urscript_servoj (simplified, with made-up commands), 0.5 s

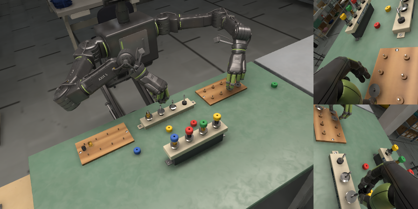R joints 82 42 -59 111 77 -84 27, 474 -106 108, -1 0 -100, 78 62 -1, 5, tips 14 37 124, 25 57 126, 6 57 124, -10 43 56, -22 42 51. L joints 91 57 -82 89 104 -63 -22, 541 247 55, 1 -2 -100, -62 78 -2, 40, tips 15 -19 124, 24 -74 125, 6 -74 125, -10 -40 66, -22 -39 60. Torso joints 277. Base. Camera 1113 -468 743, -65 35 -67, 55 83 -10
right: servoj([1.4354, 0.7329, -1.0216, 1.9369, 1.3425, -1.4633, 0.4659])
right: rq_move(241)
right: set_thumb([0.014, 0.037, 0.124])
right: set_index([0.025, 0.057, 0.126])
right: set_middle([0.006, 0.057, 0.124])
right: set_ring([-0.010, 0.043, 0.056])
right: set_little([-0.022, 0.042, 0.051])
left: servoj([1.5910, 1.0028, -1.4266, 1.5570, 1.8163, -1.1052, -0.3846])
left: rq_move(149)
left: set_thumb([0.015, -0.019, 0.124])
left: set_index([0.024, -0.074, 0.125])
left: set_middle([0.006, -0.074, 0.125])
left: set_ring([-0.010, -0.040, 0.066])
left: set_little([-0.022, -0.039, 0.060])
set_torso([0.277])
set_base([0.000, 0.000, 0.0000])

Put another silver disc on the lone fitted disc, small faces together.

right: servoj([1.3865, 0.7536, -1.0374, 1.9665, 1.3049, -1.4253, 0.4691])
right: rq_move(255)
right: set_thumb([0.019, 0.052, 0.119])
right: set_index([0.022, 0.045, 0.121])
right: set_middle([0.006, 0.051, 0.122])
right: set_ring([-0.011, 0.043, 0.056])
right: set_little([-0.021, 0.042, 0.051])
left: servoj([1.5606, 1.0142, -1.4609, 1.5731, 1.8079, -1.0458, -0.3975])
left: set_index([0.024, -0.075, 0.125])
left: set_ring([-0.010, -0.041, 0.066])
left: set_little([-0.021, -0.039, 0.060])
set_base([0.000, 0.000, 0.0004])
